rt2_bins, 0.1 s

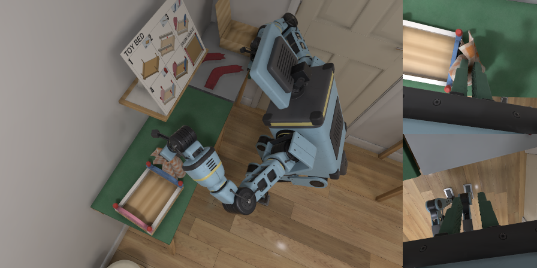R 378 -204 910, 0 0 -100, 1 -100 0, 26. L 549 482 1033, 40 -6 -91, -12 -99 1, 8. Base. Camera 287 863 1965, 15 -48 -86, -91 -40 6

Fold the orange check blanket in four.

0 128 128 128 128 128 128 194 128 128 128 128 128 128 245 128 128 128
